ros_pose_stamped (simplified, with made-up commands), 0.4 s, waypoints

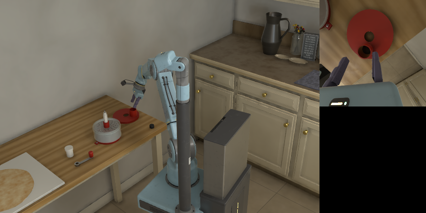R 579 -316 94, 30 33 -89, 74 -67 0, 60. Base. Camera -697 1260 1222, 49 -71 -50, -84 -54 -5
pose: {position: {x: 0.5791, y: -0.3160, z: 0.0944}, orientation: {x: -0.890, y: -0.394, z: -0.209, w: 0.095}}
gripper: {position: 0.0599}
base: {forward: 0.0000, left: 0.0000, turn_left: 0.000}

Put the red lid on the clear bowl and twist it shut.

pose: {position: {x: 0.5822, y: -0.3072, z: 0.0417}, orientation: {x: -0.891, y: -0.394, z: -0.206, w: 0.090}}
